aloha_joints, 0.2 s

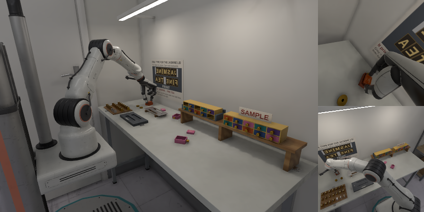R joints -39 39 76 -42 40 34, 692 447 42, 4 -6 -100, 96 27 2, 19, tips 20 38 177, 21 93 178, 9 63 90, -14 60 80, -31 59 73. Torso joints 339. Base. Camera -42 -792 405, 53 80 -28, 82 -57 -4
[-0.683, 0.680, 1.326, -0.741, 0.698, 0.594, 0.14, 0.020, 0.038, 0.177, 0.021, 0.093, 0.178, 0.009, 0.063, 0.090, -0.014, 0.060, 0.080, -0.031, 0.059, 0.073, 0.339, 0.000, 0.000, 0.000]

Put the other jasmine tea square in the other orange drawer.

[-0.685, 0.680, 1.333, -0.746, 0.691, 0.605, 0.03, 0.020, 0.039, 0.177, 0.021, 0.092, 0.178, 0.009, 0.063, 0.091, -0.014, 0.060, 0.080, -0.030, 0.059, 0.073, 0.339, 0.000, 0.000, 0.000]
